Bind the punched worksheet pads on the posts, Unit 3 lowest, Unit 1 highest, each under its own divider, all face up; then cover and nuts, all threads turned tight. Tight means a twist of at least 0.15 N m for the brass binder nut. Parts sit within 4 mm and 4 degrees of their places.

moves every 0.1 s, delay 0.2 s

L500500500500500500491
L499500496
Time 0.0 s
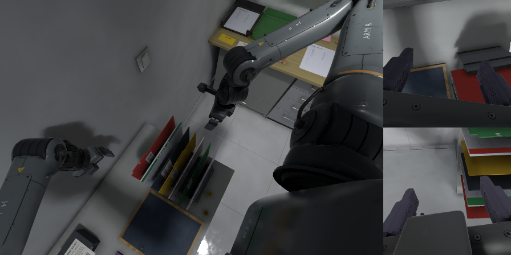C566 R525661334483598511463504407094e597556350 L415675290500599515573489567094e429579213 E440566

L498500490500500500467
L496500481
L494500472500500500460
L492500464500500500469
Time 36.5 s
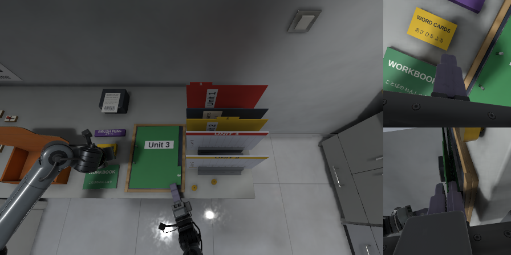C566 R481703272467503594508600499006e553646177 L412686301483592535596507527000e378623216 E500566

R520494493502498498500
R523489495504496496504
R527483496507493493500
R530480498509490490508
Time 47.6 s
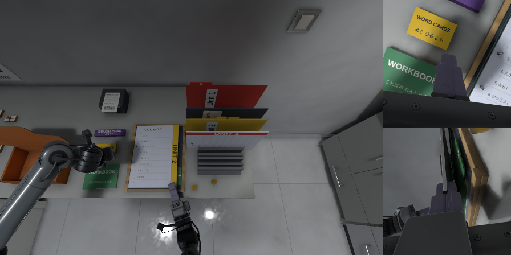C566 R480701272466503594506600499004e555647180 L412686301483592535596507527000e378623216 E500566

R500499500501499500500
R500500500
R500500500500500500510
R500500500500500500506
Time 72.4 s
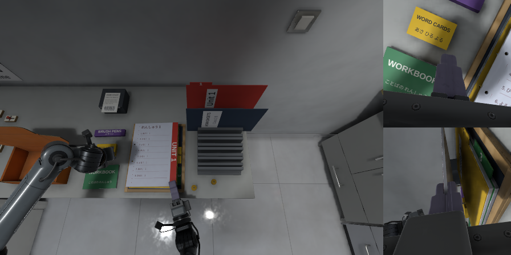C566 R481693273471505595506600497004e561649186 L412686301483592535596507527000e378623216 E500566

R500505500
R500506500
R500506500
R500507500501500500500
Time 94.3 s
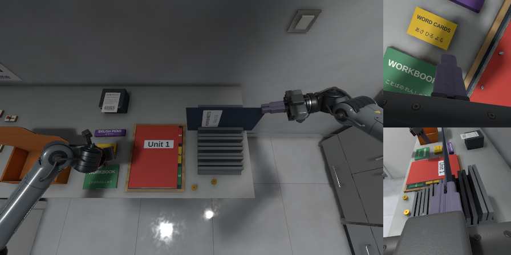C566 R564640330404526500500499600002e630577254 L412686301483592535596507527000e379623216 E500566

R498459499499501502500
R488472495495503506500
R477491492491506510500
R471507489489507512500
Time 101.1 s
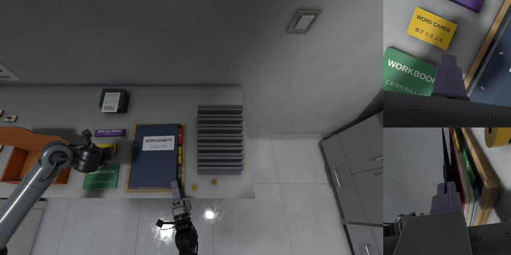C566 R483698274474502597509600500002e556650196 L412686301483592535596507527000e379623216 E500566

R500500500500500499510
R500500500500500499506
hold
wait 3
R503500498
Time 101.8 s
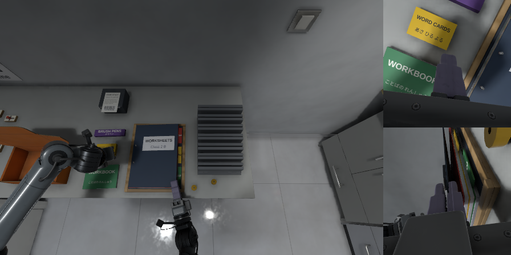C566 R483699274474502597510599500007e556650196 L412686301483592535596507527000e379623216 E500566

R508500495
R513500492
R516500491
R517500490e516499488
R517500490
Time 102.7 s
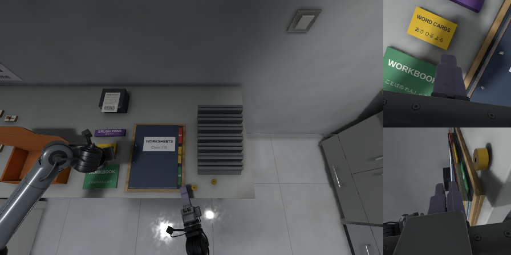C566 R492699268474503597510599500007e568650191 L412686301483592535596507527000e379623216 E500566

R541493472500500500513e536487472
R542494470e534485474
R541495469e530482473
R540496468e527481473
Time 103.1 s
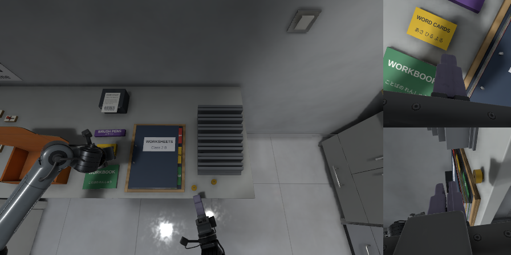C566 R509695258474503597510599499011e583646182 L413686301484592535596507527000e379623216 E500566

R540498467e523479472
R541498467e520479473
R540498466e517477473
R540498467e515478475
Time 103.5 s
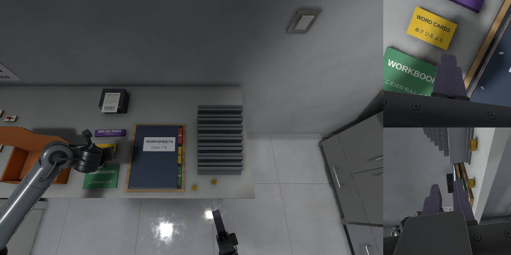C566 R525694246474503597510599500020e596637170 L412686301484592535596507527000e379623216 E500566

R538497469e512478476
R534497473e509480480
R526497479
R518498487
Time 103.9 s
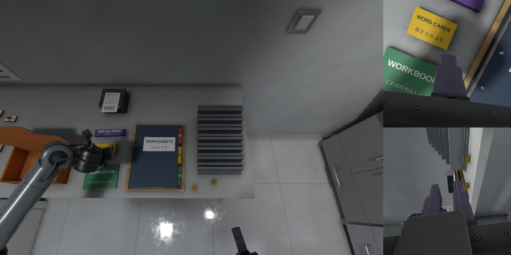C566 R545692229474503597510599500020e604626159 L413686301484592535596507527000e379623216 E500566

R510499494
hold
hold
hold
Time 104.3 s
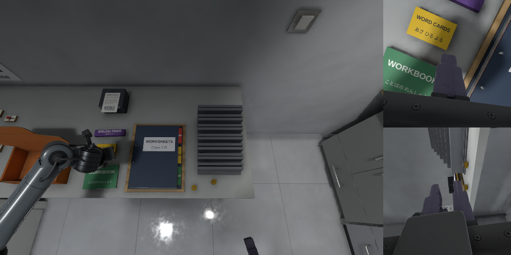C566 R553691223474503597510599500020e606621155 L412686301484592535596507527000e379623216 E500566

R500500500
R500499500 L500499500
R500495500e499496500 L500495500e499495500
R500488500e499489500 L500488500e499487500
R500481500e500482500 L500480500e499481500
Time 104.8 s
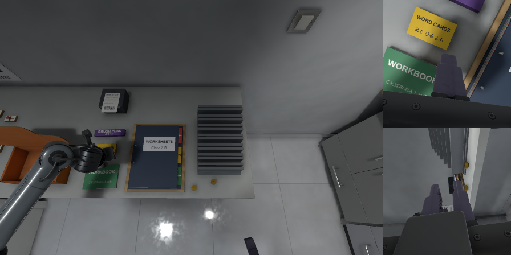C566 R554691223474503597510599500020e606621155 L412686301483592535596507527000e379623216 E500566

R500475500e502478500 L500475500e500479501
R500474500e503476500 L500474500e500478502
R500477500e501478500 L501477500e500479501
R500479500e499480500 L500480500e500479500
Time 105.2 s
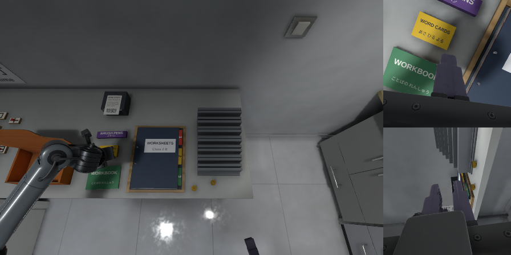C566 R553691221475503597510599500020e606621153 L413685301484592536596507526000e378623217 E500566

R500481500e497481499 L500482500e500479498
R500487500e494485499 L500487500e499481497
hold
hold
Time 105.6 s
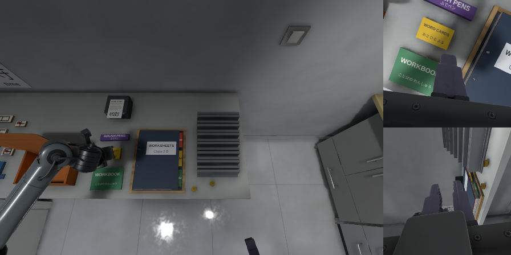C566 R556690229475503597510599500020e609621161 L415684309484592535596507526000e381622224 E500566

hold
hold
hold
B501499500
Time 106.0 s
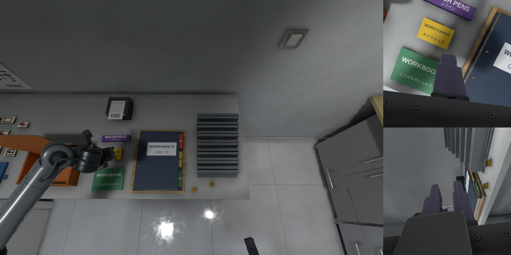C565 R553694228474503596510599500020e606625161 L411689305483592535596507527000e378625220 E500566

B503492500
B506479500
R503499501 B509465500
B512454500
B514447499
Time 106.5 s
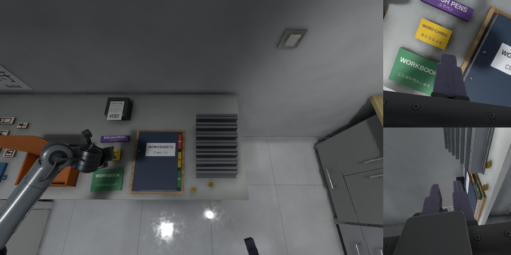C566 R555691224475503597510600500020e608621157 L414685304484592535596507526000e381622220 E500566

B515444499
B515445500
B514450500
B511459500
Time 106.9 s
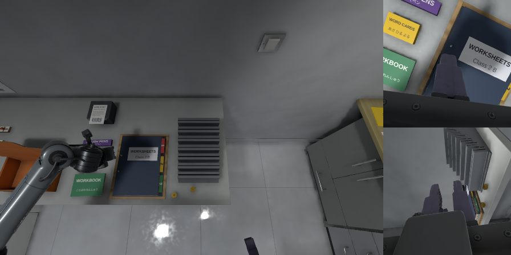C566 R558692225475503597510599500020e610622158 L417686304484592535596507526000e383623220 E500566

B508470500
B504484500
hold
hold
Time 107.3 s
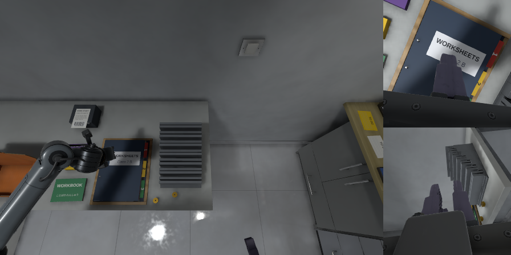C566 R554694224475503597511599500020e605624156 L413689303484592535596507526000e378625219 E500566

hold
hold
hold
hold
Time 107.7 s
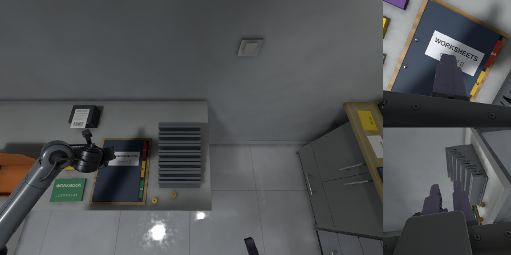C565 R552691228475503597510599500020e604621160 L411686307483592535596507526000e377622222 E500566

hold
hold
L500500500504479492500
L500500500508457484500
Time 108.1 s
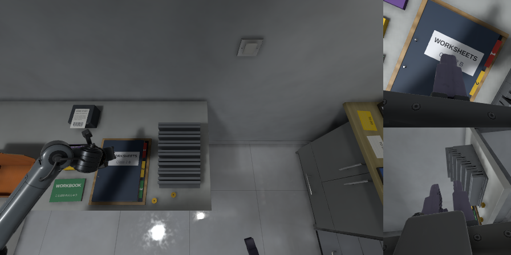C565 R552691228475503597510599500020e604621160 L411686307484592535596507526000e377622222 E500566

L500501499508451481500e520522489
L500500500509450481500
L500500500509450481500
L500500500509450481500e530523489
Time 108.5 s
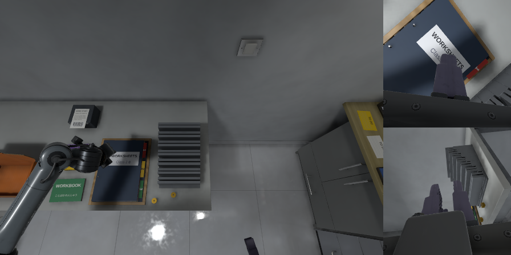C565 R552691228475503597510599500020e604621160 L411686307484592535570486570000e382628219 E500566

L500500500508450481500
L501500500508450481500e539524491
L500500501509450482500e548524486
L500500500509450482500e556523480
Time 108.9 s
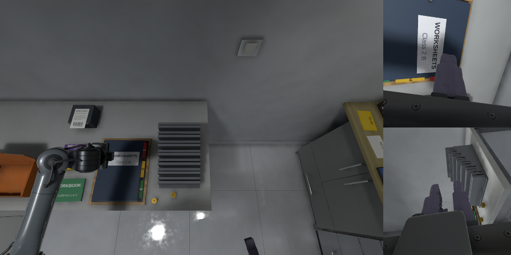C565 R552691228475503597510599500020e604621160 L411686307484592535495464593000e395639214 E500566

L501500499509451481500
L500500500509451481500
L498499501509450482500
L499499500509450482500
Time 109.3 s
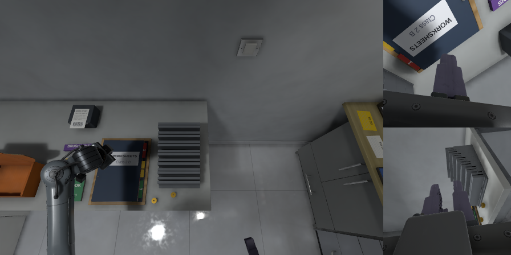C565 R552691228475503597510599500020e604622160 L412686306484592535424466555000e417648207 E500566

L501499500509451482500
L500499500509451482500
L500499501509451481500
L500500500509454482500
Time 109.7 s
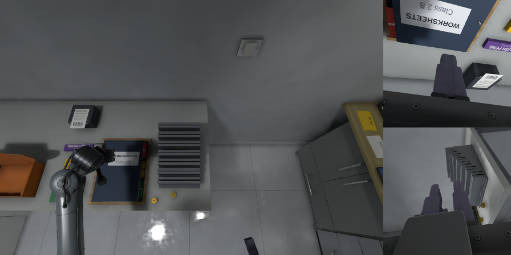C565 R552691228475503597510599500020e604622160 L411686307484592535402490481000e424649202 E500566

L503502497505469489500
L505504494501485496500
L508507491499490498500
L513510486499488497510
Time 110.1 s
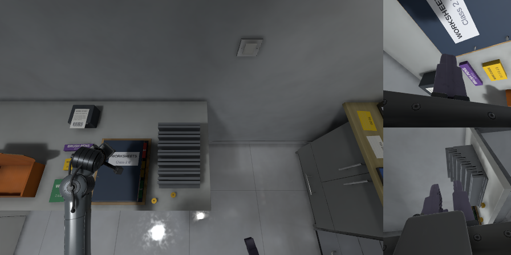C565 R552691228475503597510599500020e604622160 L412686306484592535434516426000e426649199 E500566

L516512483499485496500
L517512482498483495521
L517512482498482495500
L518513482498482495522
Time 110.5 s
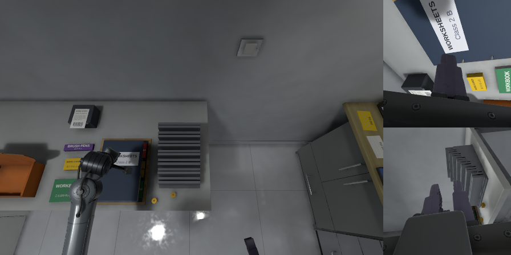C565 R552691228475503597510599500020e604622160 L416690301482593531448518416000e420647194 E500566

L518514481498482495500
L518513481498482495504
L518513481498483496500
L519514481499483496500
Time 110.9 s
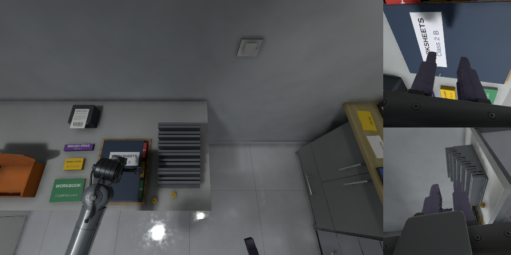C565 R552691228475503597510599500020e604622160 L425696292482596522478518404032e416646191 E500566

L519514480499482495500
L519514480498482495500
L520513481498482495500
L519513482498482495500
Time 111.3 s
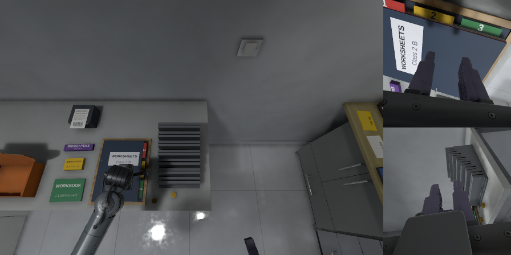C565 R552691228475503597510599500020e604622160 L432701285483597516503517401036e414645189 E500566

L519513481498482495500
L519512481498483495500
L518511482498483495500
L518511483498482495500
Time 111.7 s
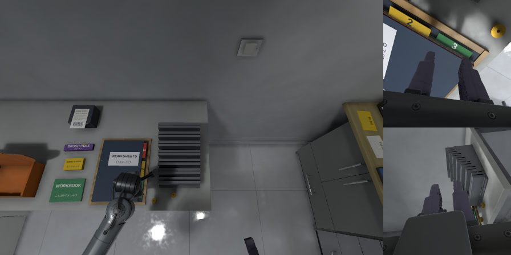C565 R552691228475503597510599500020e604622160 L441707276487599509532513406036e417645187 E500566

L518512483498482495500
L518512483499483495500
L516512485499484496500
L513511487498486497500
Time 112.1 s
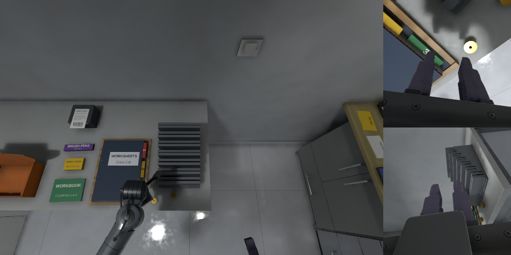C565 R552691228475503597510599500020e604622160 L449713268493600503557506418036e423645183 E500566

L510510491499490498500
L506508494500494498500
L502505497
hold
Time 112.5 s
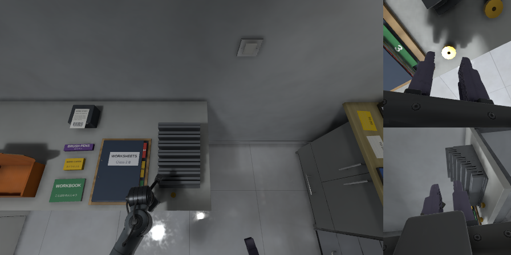C565 R552691228475503597510599500020e604622160 L456718261499600500575501434036e430645179 E500566

hold
hold
L500505501e499500500
L499511501e504501501
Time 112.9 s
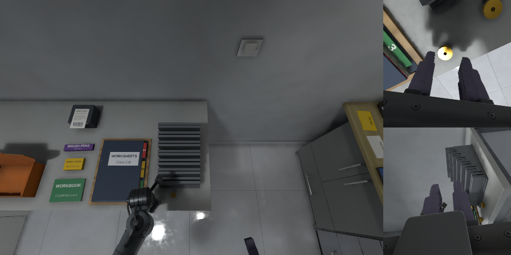C565 R552691228475503597510599500020e604622160 L456720261500600500577500436036e433645177 E500566

L498516501e510501501
L499519501
L499517500
L500512500
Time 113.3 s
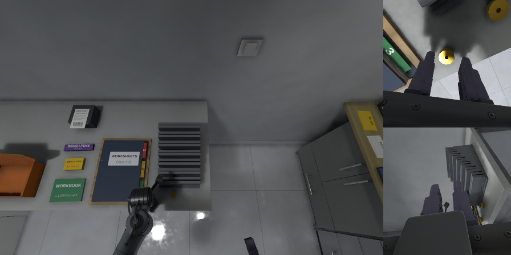C565 R552691228475503597510599500020e604621160 L456724261500600500577500436036e435645178 E500566

hold
L500501500
hold
L500500500500500500464
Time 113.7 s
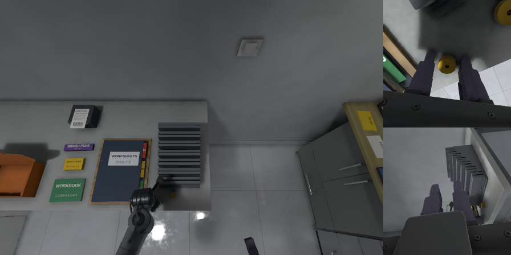C565 R552691228475503597510599500020e604621160 L456729261500600500577500436036e438645178 E500566

hold
hold
hold
hold
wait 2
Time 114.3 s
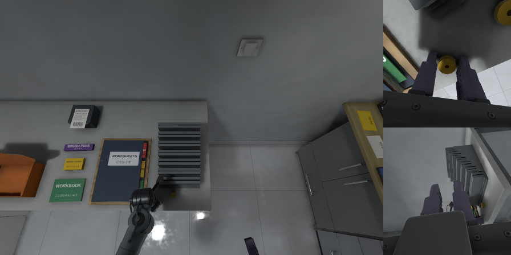C565 R552691228475503597510599500020e604621160 L456729261500600500577500436031e438645178 E500566

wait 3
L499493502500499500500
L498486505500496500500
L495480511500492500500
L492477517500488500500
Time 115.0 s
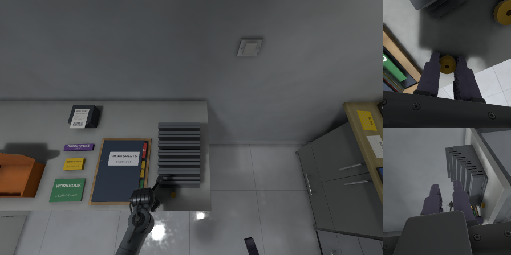C565 R552691228475503597510599500020e604621160 L456728261500600500577500436023e438645178 E500566

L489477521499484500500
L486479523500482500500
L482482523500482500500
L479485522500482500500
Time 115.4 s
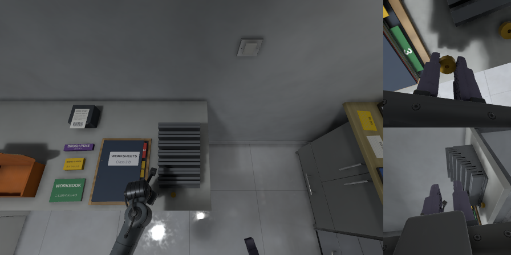C565 R552691228475503597510599500020e604621160 L453720267500600500585500448023e436647183 E500566

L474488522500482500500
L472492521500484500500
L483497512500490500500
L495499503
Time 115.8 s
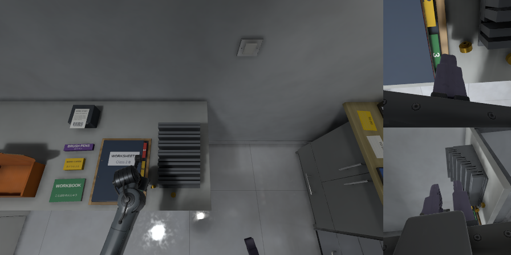C565 R552691228475503597510599500020e604621160 L445712277501600500596500474000e435649191 E500566

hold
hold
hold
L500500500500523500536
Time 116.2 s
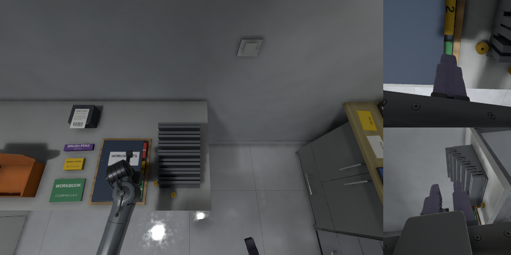C565 R552691228475503597510599500020e604621160 L439711281501600500599499486000e436649194 E500566

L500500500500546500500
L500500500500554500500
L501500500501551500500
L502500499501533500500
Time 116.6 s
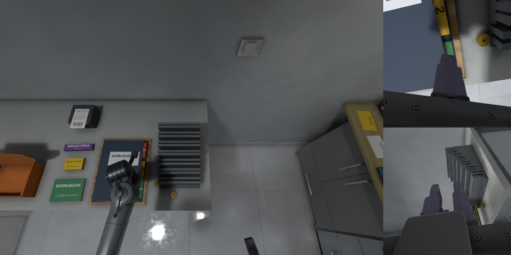C565 R552691228475503597510599500020e604621160 L438711281501600500588500453000e436649193 E500566

L504501499500514500500
L508502500500509500500
L511503501500510500500
L513503500500512500500
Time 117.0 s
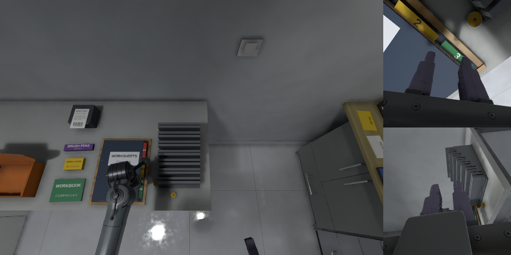C565 R552691228475503597510599500020e604621160 L439711281501600500553500415036e437649191 E500566

L515503499500514500500
L515504499500515500500
L515504499500515500500
L515504499500515500500
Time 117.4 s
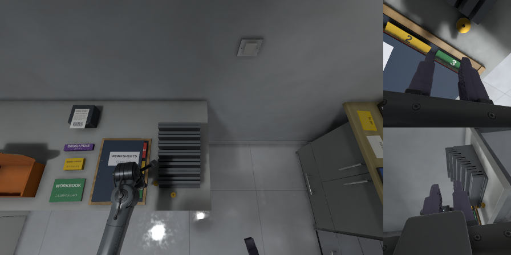C565 R552691228475503597510599500020e604621160 L445712281500600500536500407036e436649191 E500566

L514504499500514500500
L513503500500513500500
L512502500500511500500
L509502500500508500500
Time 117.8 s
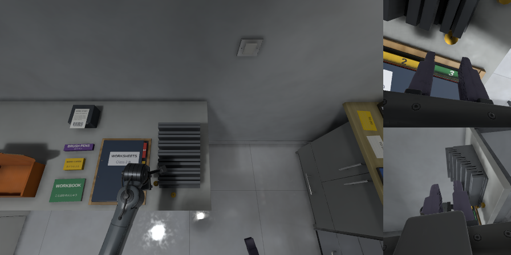C565 R552691228475503597510599500020e604621160 L452714281500600500514500401036e435649192 E500566

L505501500500505500500
hold
L501500500
hold
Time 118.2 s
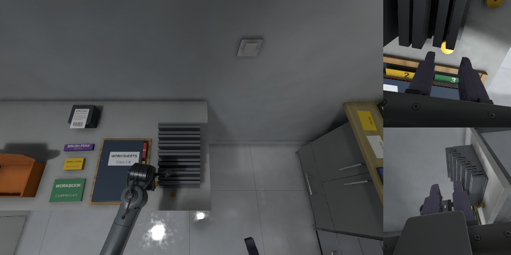C565 R552691228475503597510599500020e604621160 L455715281500600500502500400036e434649193 E500566

hold
L500505500
L500511500
L500516500
L500520500
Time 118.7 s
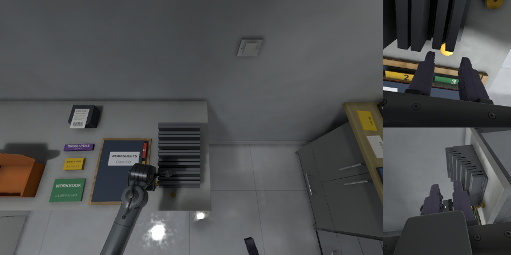C565 R552691228475503597510599500020e604621160 L456717281500600500500500400036e435649193 E500566

L500521500500501500500
L500521500
L500517499
L500511499
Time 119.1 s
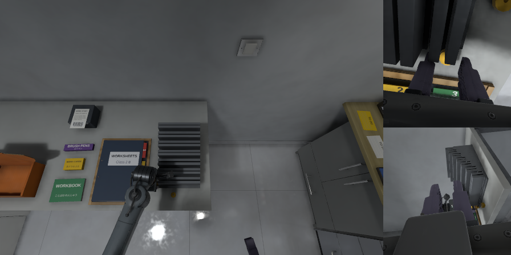C565 R552691228475503597510599500020e604621160 L456725281500600500500500400036e436650195 E500566

L499505500
hold
hold
L501500500500500500464
